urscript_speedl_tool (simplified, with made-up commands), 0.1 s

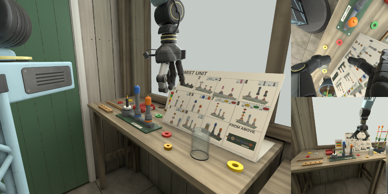R 88 114 607, 0 100 1, 44 -1 90, 47, tips 0 -36 158, 30 123 159, 0 34 161, -30 125 157. Camera 312, 0 23 97, 100 1 0

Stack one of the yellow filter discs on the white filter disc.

speedl(in_tool([-0.193, -0.032, 0.053, -0.01, -0.01, 1.93]), a=5)
rq_move(176)
set_thumb([0.000, 0.000, 0.000])
set_index([0.000, 0.000, 0.000])
set_middle([0.000, 0.000, 0.000])
set_ring([0.000, 0.000, 0.000])
